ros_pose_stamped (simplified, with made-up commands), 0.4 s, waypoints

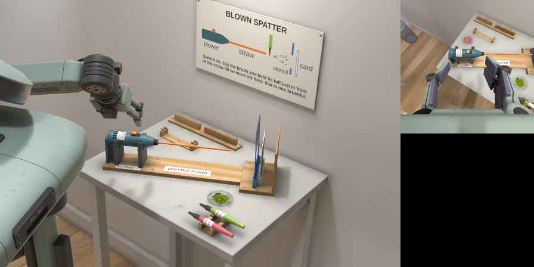R 622 -75 212, 66 6 -75, 10 -100 0, 74. Base. Camera -648 -603 956, 84 21 -50, 26 -97 2
pose: {position: {x: 0.6222, y: -0.0754, z: 0.2118}, orientation: {x: -0.935, y: -0.045, z: -0.352, w: 0.017}}
gripper: {position: 0.0736}
base: {forward: 0.0000, left: 0.0000, turn_left: 0.000}

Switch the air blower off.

pose: {position: {x: 0.6195, y: -0.0757, z: 0.2154}, orientation: {x: -0.932, y: -0.045, z: -0.359, w: 0.016}}
gripper: {position: 0.0848}
